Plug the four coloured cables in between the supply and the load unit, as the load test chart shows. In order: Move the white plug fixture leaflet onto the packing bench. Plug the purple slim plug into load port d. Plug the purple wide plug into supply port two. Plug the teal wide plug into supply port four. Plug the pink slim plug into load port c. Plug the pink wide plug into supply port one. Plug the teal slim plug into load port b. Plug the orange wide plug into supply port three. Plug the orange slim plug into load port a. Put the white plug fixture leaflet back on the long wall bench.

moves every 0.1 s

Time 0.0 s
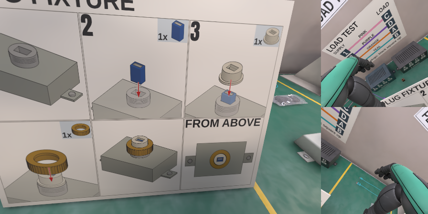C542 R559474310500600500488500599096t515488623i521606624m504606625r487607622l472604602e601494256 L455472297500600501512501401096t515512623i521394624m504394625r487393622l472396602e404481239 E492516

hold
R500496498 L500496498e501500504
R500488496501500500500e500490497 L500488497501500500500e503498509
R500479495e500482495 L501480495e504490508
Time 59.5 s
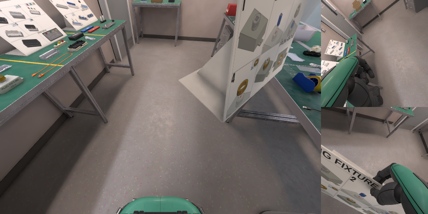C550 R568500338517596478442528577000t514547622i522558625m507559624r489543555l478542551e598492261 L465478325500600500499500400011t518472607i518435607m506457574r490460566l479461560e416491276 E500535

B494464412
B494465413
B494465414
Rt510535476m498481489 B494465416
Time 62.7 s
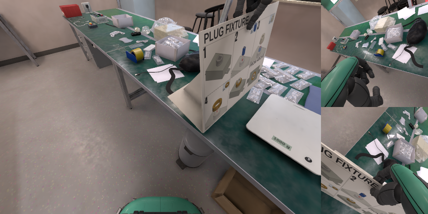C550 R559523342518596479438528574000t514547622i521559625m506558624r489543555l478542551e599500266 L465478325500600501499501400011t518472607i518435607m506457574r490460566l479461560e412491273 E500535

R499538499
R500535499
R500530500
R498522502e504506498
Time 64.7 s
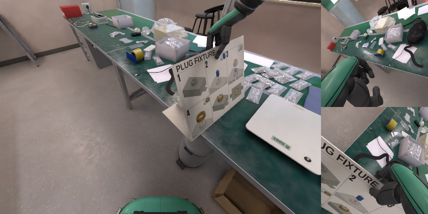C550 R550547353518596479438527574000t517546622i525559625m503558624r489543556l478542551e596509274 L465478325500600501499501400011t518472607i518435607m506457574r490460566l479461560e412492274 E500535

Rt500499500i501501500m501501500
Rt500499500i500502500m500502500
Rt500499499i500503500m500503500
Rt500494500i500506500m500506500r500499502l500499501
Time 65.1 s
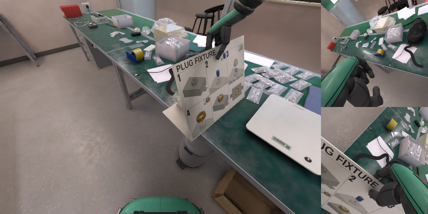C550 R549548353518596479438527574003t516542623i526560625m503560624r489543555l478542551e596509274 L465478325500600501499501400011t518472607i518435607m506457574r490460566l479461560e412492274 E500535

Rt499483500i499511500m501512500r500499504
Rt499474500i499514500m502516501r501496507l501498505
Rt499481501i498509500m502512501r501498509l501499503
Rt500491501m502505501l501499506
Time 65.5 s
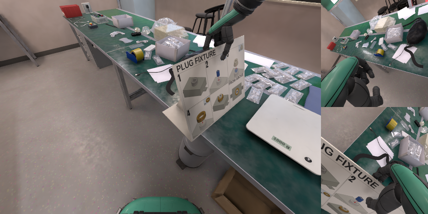C550 R549548353518596479438527574039t515520624i525574625m505575625r490540561l478540554e596509274 L465478325500600501499501400011t518472607i518435607m506457574r490460566l479461560e412491274 E500535

Rm501499500r500500507
R501502499m501498500r499500508l501499504
R501499500t500501500r499501508l500500502
R500493502
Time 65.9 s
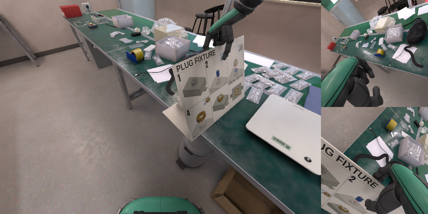C550 R549547353518596480438527574040t515519624i524574625m506574625r490539569l479539559e595509274 L465478325500600501499501400011t518472607i518435607m506457574r490460566l479461560e412492274 E500535

R497483504r500501504
R495472505r500500498e486488505
R494466506r500500495e482484505
R494465506e480485506
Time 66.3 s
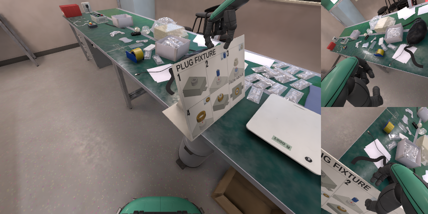C550 R548539354518596479438528574040t515519624i524574625m506574625r490540571l478539559e590504275 L465478325500600501499501400011t518472607i518435607m506457574r490460566l479461560e412491273 E500535

R496464505501501501500r500500498e482486506
R499465503501503501500r500500498e485486502
R505471499501507502500r500500499
R510479495502511503500
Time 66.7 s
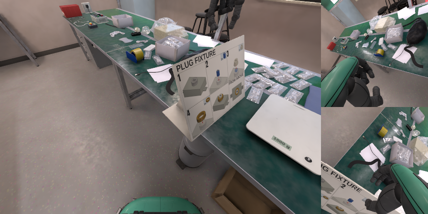C550 R547523356515597479442526577040t515519624i524574625m506574625r490540566l478539559e584499276 L465478325500600501499501400011t518472607i518435607m506457574r490460566l479461560e412491273 E500535

R514488492503514505500
R516494491504516506500
R516497490504517506500
R516497490504517506500
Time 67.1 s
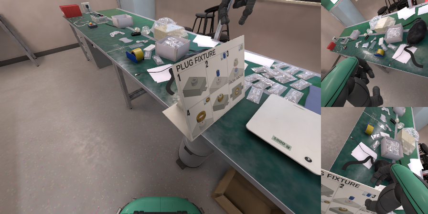C550 R553520353503598482459518589040t515519624i524574625m506574625r490540566l478539559e594499269 L465478325500600501499501400011t518472607i518435607m506457574r490460566l479461560e412491274 E500535

R516496491503517506500
R516496491503517506500
R515496490503517506500
R516497490504517506500e519503479
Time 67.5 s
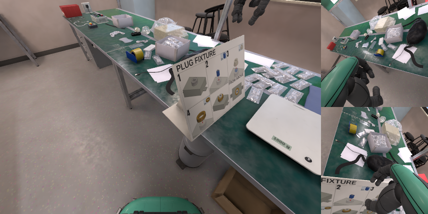C550 R559518349490599488481510598040t515519624i524574625m506574625r490540566l478539559e604501261 L465478325500600501499501400011t518472607i518435607m506457574r490460566l479461560e412491274 E500535

R516497490504517506500e517502479
R516497490503517506500
R515497490503517506500
R515496491503517506500
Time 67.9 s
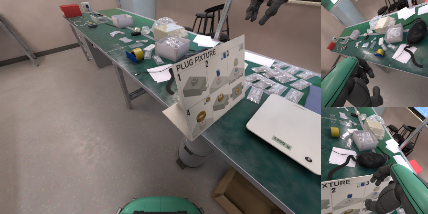C550 R565517345479598497505504600040t515519624i524574625m506574625r490540566l478539559e611502253 L465478325500600501499501400011t518472607i518435607m506457574r490460566l479461560e412491274 E500535

R515496490503517505500
R515497490503517505500
R515497490504517506500
R515497490503517506500
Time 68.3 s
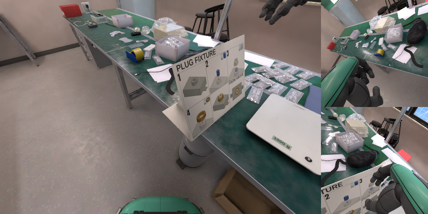C550 R571515342472595509530500595040t515519624i524574625m506574625r490540566l478539559e615506246 L465478325500600501499501400011t518472607i518435607m506457574r490460566l479461560e412491274 E500535

R515497490503517506500
R514497490503517506500
R514497490503516505500
R513497490503515505500
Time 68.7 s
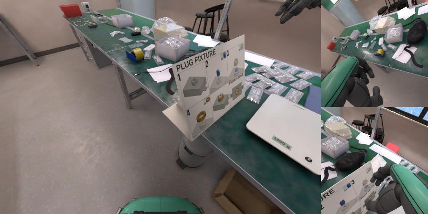C550 R577514338467592521552500585040t515519624i524574625m506574625r490540566l478539559e619510241 L465478325500600501499501400011t518472607i518435607m506457574r490460566l479461560e412491274 E500535

R510497493502512504500
R506498496501508502500
R503499498
R501500499500501500500
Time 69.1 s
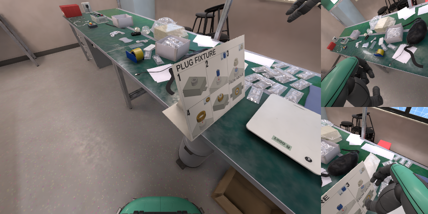C550 R580513336466590527563500578040t515519624i524574625m506574625r490540566l478539559e620511238 L465478325500600501499501400011t518472607i518435607m506457574r490460566l479461560e412491274 E500535

hold
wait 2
Rt500497500i499505501m500496498
Rt500487502i497515502m499483487
Rt500477501i495523501m499471467
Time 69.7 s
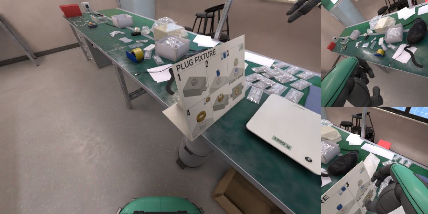C550 R581513336466590527563500578044t515516625i523580626m506568622r490540566l478539559e620511238 L465478325500600501499501400011t518472607i518435607m506457574r490460566l479461560e412491273 E500535

Rt500473499i494525498m500475458
Rt500481497i493517497m501487464
Rm501497485
Rt500496499i498503499m501499494
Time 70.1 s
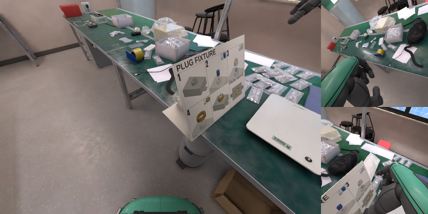C550 R581513336466590527563500578070t515489623i515604624m506543578r490540566l478539559e620511238 L465478325500600501499501400011t518472607i518435607m506457574r490460566l479461560e412491274 E500535

Rm500500497
hold
B500502503
Rm500500499 B501505509
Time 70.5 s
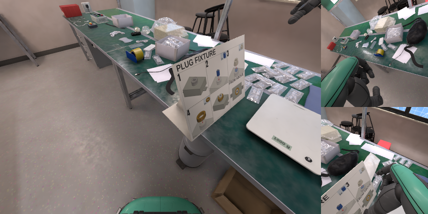C550 R580513336466590527563500578071t515488623i515606624m506543575r490540566l478539559e620511238 L465478325500600501499501400011t518472607i518435607m506457574r490460566l479461560e412491274 E500535

B502508517
B503511524
B503514531
B504518537
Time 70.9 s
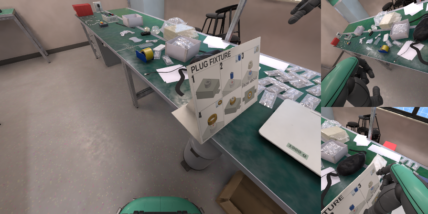C550 R581514336466590527563500578071t515488623i515606624m506543574r490540566l478539559e620511238 L465478325500600501499501400011t518472607i518435607m506457574r490460566l479461560e412491273 E500535

B505521543
B505524550
B505527556
B506529561
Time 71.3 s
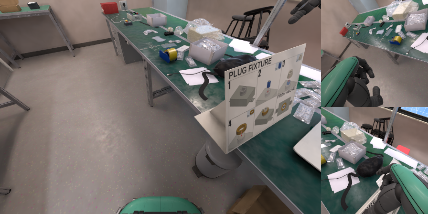C550 R580514336466590527563500578071t515488623i515606624m506543574r490540566l478539559e620511238 L465478325500600501499501400011t518472607i518435607m506457574r490460566l479461560e412491273 E500535

B506532566
B506534571
B507536574
B507537578
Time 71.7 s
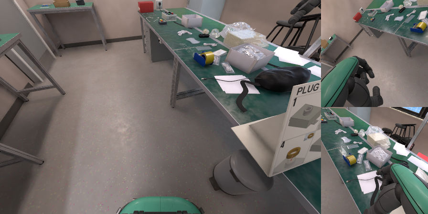C550 R580513336466590527563500578071t515488623i515606624m506543574r490540566l478539559e620511238 L465478325500600501499501400011t518472607i518435607m506457574r490460566l479461560e412491273 E500535

B507539581
B507541584
B507542586
B507542587
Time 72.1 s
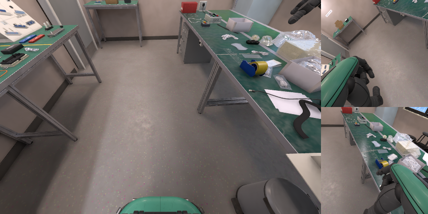C550 R581514336466590527563500578071t515488623i515606624m506543574r490540566l478539559e620511238 L465478325500600501499501400011t518472607i518435607m506457574r490460566l479461560e412491273 E500535

B507542587
B507542587
B507542587
B507541586
